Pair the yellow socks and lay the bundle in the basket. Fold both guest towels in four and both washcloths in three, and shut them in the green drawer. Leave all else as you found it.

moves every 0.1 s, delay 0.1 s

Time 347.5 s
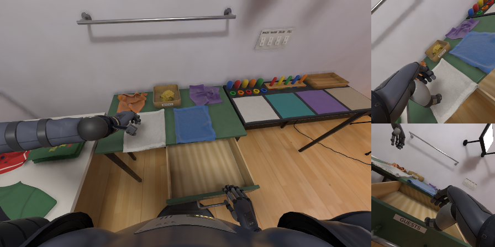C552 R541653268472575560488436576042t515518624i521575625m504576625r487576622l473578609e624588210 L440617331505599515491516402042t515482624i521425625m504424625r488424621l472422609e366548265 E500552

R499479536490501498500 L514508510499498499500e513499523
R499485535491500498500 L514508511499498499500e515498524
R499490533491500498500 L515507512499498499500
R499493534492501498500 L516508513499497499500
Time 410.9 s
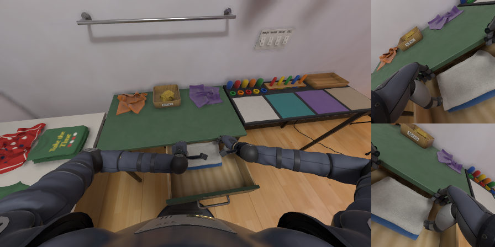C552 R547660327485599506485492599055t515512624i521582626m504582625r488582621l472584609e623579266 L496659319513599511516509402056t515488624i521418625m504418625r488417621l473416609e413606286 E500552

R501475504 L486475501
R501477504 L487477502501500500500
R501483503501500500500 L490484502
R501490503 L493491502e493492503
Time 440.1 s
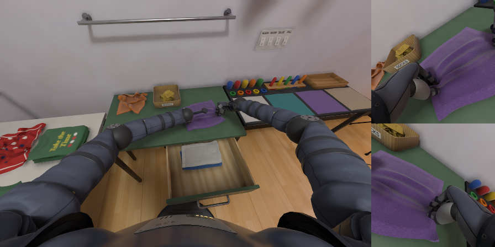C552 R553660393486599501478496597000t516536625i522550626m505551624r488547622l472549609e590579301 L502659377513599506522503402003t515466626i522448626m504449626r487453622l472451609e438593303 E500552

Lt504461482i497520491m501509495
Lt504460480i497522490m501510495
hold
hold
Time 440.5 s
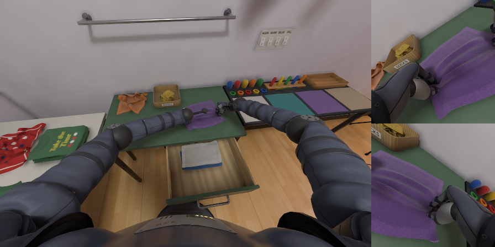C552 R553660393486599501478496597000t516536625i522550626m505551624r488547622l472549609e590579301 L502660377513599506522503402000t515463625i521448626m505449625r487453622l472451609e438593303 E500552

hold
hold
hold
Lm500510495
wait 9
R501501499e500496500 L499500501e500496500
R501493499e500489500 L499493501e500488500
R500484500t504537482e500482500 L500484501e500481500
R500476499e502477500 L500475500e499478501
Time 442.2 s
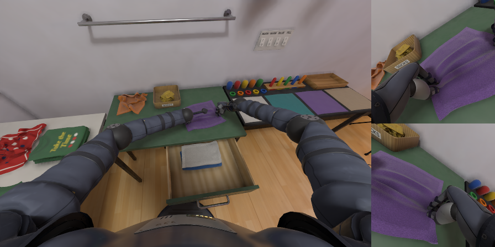C552 R553660392486599501478496597000t516536625i522550626m505551624r488547622l472549609e590578301 L502660376513599505522502402000t515463625i521448626m505449625r487453622l472451609e437592302 E500552

R500474499e503476500 L500474498e498478501
R500478499e501479500 L499478499e499480500
R499479500e500480500 L500480500e500480500
R500481500e500480500 L500481501e500480500
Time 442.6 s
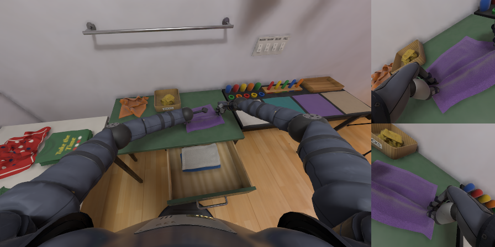C552 R553659392486599501478496597000t516536625i522551626m505551624r488547622l472549609e591577301 L502659376513599506522503402000t515463625i521448626m505449625r487453622l472451609e437592303 E500552

R500481500e500481500 L500481500e500481500
R500481500e500482500 L500481499e500481500
R499481500e500482500 L500481499e500481500
R499482500e499482500 L500482500e500482499
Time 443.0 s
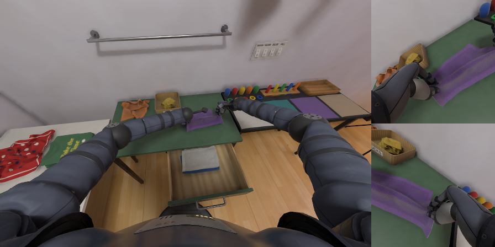C552 R553659392486599501478496597000t516536625i522551626m505551624r488547622l472549609e591577301 L502659376513599505522503402000t515463625i521448626m505449625r487453622l472451609e437592303 E500552

R500486500e497484500 L500487500e502483498
Re497491500 L500494500e503489498
hold
R500501499
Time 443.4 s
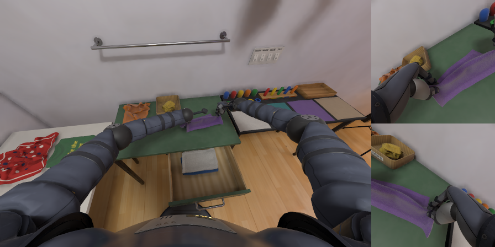C552 R553660392486599501478496597000t516536625i522551626m505551624r488547622l472549609e590578301 L502661376513599506522503402000t515463625i521448626m505449625r487453622l472451609e438592303 E500552

hold
hold
hold
R500498497 L499498498
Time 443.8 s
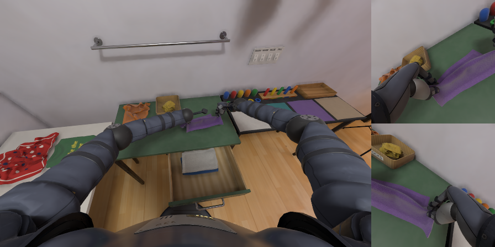C552 R553661392486599501478496597000t516536625i522551626m505551624r488547622l472549609e590578301 L502661376513599505522503402000t515463625i521448626m505449625r487453622l472451609e438592302 E500552

R500496495500501500500 L499497495
R500494490 L499495491500501500500
R500491485500501500500 L499494487
R500488479500502500500 L498492481500501500500
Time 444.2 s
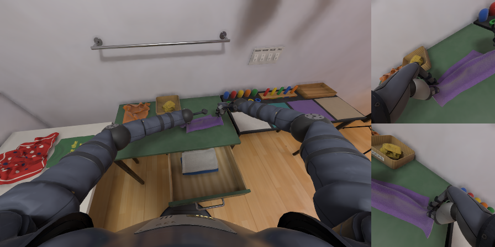C552 R553659389486599501478496598000t516536625i522551626m505551624r488547622l472549609e593576300 L501659374513599505521503402000t515463625i521448626m505449625r487453622l472451609e435593302 E500552

R500487474500502501500 L497491477500502500500
R500488469499503501500 L497491474500503500500
R499488467499503500500 L497492472500503500500e481500496
R498491466500502500500 L497495471500502500500e482500496
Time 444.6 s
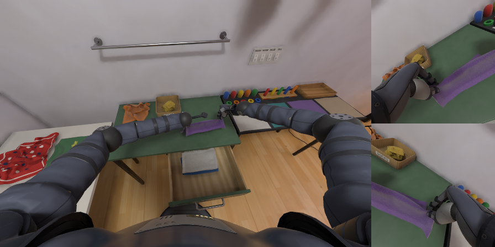C552 R553654378485599501482496598000t516536625i522551626m505551624r488547622l472549609e604571294 L500656365513599506519503402000t515463625i521448626m505449625r487453622l472451609e428594301 E500552

R498495466500502500500 L496497471500502500500e484502495
R498498466 L496500470e485504493
R497499466 L496501470e487505492
R497501464 L495503469e488506492
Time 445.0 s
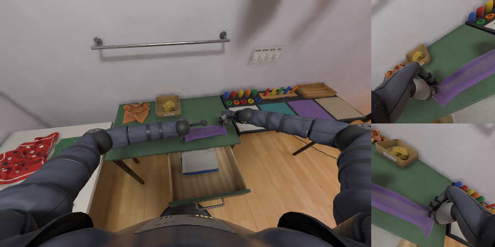C552 R553651363486599502485496599000t516536625i522551626m505551624r488547622l472549609e614571285 L499654352513599506516504401000t515463625i521448626m505449625r487453622l472451609e420594298 E500552

R496502464 L495504469e489507491
R496502464 L496504469e491507491
R497502465 L496506469e492508491
R498502466 L498506469e494509491
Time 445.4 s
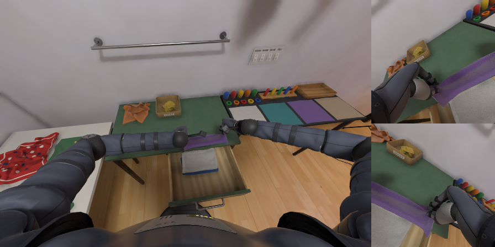C552 R551652347486599502485496599000t516536625i522551626m505551624r488547622l472549609e620572277 L497656338513599506516504401000t515463625i521448626m505449625r487453622l472451609e416598294 E500552

R500503466 L500507469e497509491
R501505466 L500508468e499510491
R502508466 L501510467e500512490
R502511466 L503512467e502513489
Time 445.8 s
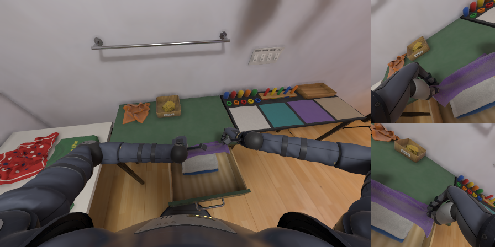C552 R551653332486599502485496599000t516536625i522551626m505551624r488547622l472549609e625573269 L497659324513599506516504401000t515463625i521448626m505449625r487453622l472451609e414602290 E500552

R502514466 L503514467e503513488
R503517468 L503516467e504514487
R503518470 L503517468e505514487
R503518473 L503517473e505513488
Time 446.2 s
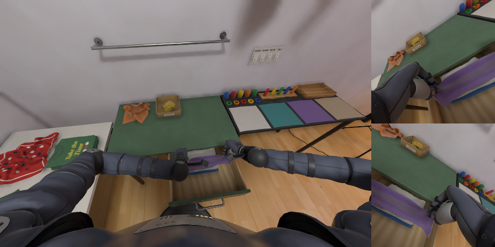C552 R552661316486599502485496599000t516536625i522551626m505551624r488547622l472549609e628576259 L498666307513599506516504401000t515463625i521448626m505449625r487453622l472451609e416610283 E500552

R503517477 L503517478e505511490
R502516483 L502516483
R502514489 L502514488
R501510493 L501511493
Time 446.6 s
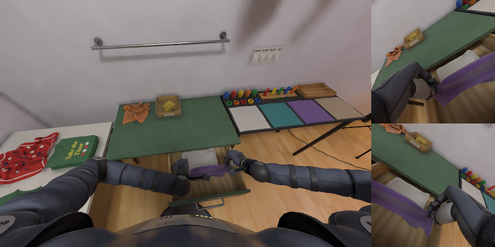C552 R553668306486599501485496599000t516536625i522551626m505551624r488547622l472549609e628578256 L499673298513599506516504401000t515463625i521448626m505449625r487453622l472451609e418614279 E500552

R500506496 L501507496
R500503499
hold
hold
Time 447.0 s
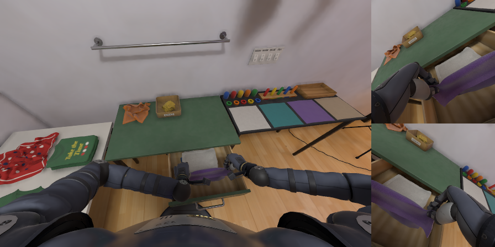C552 R554670305486599501485496599000t516536625i522551626m505551624r488547622l472549609e628579256 L500676296513599506516503401000t515463625i521448626m505449625r487453622l472451609e418615278 E500552

hold
hold
hold
hold
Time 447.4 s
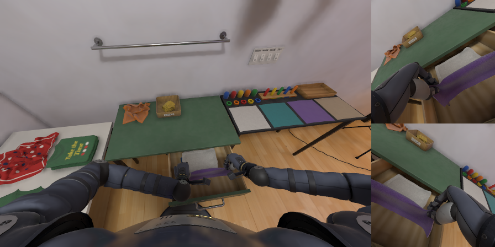C552 R554670305486599501485496599000t516536625i522551626m505551624r488547622l472549609e628579256 L500676296513599506516503401000t515463625i521448626m505449625r487453622l472451609e418615278 E500552

hold
hold
L499499499
hold
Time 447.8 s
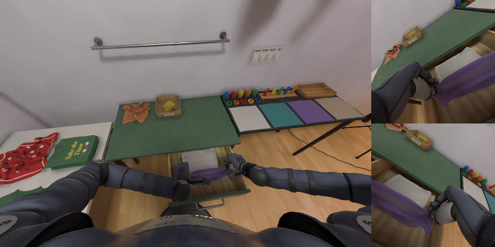C552 R554670305486599501485496599000t516536625i522551626m505551624r488547622l472549609e628579256 L500676296513599506516503401000t515463625i521448626m505449625r487453622l472451609e418615278 E500552

hold
hold
hold
hold
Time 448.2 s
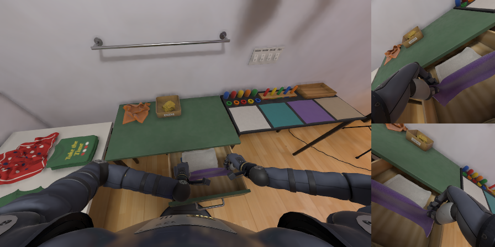C552 R554670305486599501485496599000t516536625i522551626m505551624r488547622l472549609e628579256 L499676296513599506516503401000t515463625i521448626m505449625r487453622l472451609e418615278 E500552

hold
hold
hold
hold
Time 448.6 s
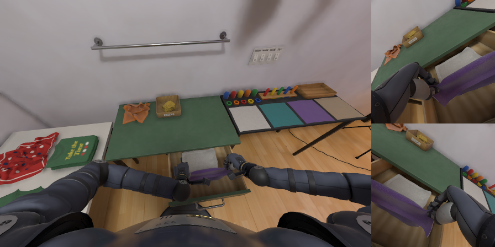C552 R554670305486599501485496599000t516536625i522551626m505551624r488547622l472549609e628579256 L499676296513599506516503401000t515463625i521448626m505449625r487453622l472451609e418615278 E500552

hold
hold
hold
hold
